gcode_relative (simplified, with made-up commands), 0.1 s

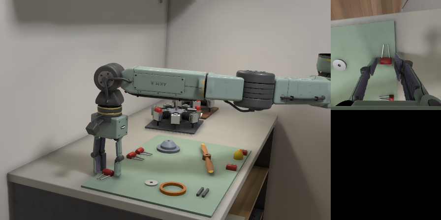R 767 412 27, 0 0 -100, 100 -9 0, 45. Base. Camera 260 1296 442, 36 -90 -24, -92 -38 5

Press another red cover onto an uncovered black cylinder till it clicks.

G4 P0
